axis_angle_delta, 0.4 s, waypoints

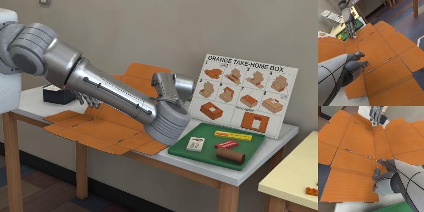R 622 -285 794, -7 -12 -99, 45 88 -13, 53, tips 29 91 94, 28 155 105, 5 165 111, -19 157 105. L 629 186 824, -1 14 -99, -10 99 14, 39, tips 30 -105 101, 28 -155 104, 5 -166 110, -19 -155 108. Base. Camera -626 -1091 1394, 79 53 -31, 56 -82 4

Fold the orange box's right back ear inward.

right position: 6.4 -5.7 -0.2; rotation: -0.06 -0.04 1.00 4.0; gripper: 5.3; thumb: 0.0 0.0 0.0; index: 0.0 0.0 0.0; middle: 0.0 0.0 0.0; ring: 0.0 0.0 0.0
left position: -1.9 -6.2 -3.3; rotation: 0.45 0.04 -0.89 6.8; gripper: 4.0; thumb: 0.0 0.0 0.0; index: 0.0 0.0 0.0; middle: 0.0 0.1 0.0; ring: 0.0 -0.3 -0.4
base: 0.0 0.0 0.0
